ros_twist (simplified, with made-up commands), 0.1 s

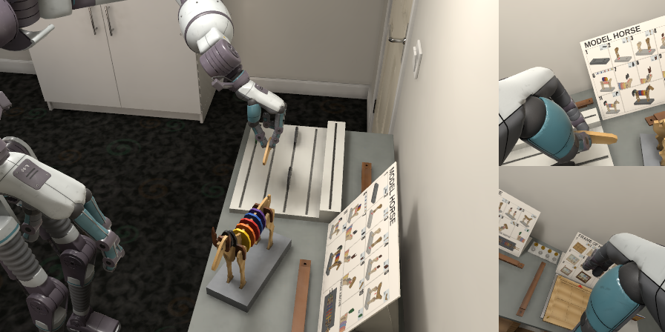R 600 -478 532, 0 0 -100, 100 0 0, 119, tips 21 -14 152, 30 130 154, 6 130 155. L 715 204 239, 12 -25 -96, -97 -25 -6, 0, tips 22 -48 152, 25 -68 155, 9 -55 79. Base. Camera 1032 -919 1152, -24 72 -65, 95 30 -2

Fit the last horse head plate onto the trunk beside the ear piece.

right_twist: {linear: {x: 0.000, y: 0.000, z: 0.000}, angular: {x: 0.00, y: 0.00, z: 0.00}}
right_gripper: {position: 0.119}
right_thumb: {thumb_x: 0.000, thumb_y: 0.000, thumb_z: 0.000}
right_index: {index_x: 0.000, index_y: 0.000, index_z: 0.000}
right_middle: {middle_x: 0.000, middle_y: 0.000, middle_z: 0.000}
left_twist: {linear: {x: -0.015, y: -0.246, z: 0.129}, angular: {x: 0.25, y: 0.01, z: -0.17}}
left_gripper: {position: 0.000}
left_thumb: {thumb_x: 0.000, thumb_y: 0.000, thumb_z: 0.000}
left_index: {index_x: 0.000, index_y: 0.000, index_z: 0.000}
left_middle: {middle_x: 0.000, middle_y: 0.000, middle_z: 0.000}
cmd_vel: {linear: {x: 0.000, y: 0.000}, angular: {z: 0.00}}
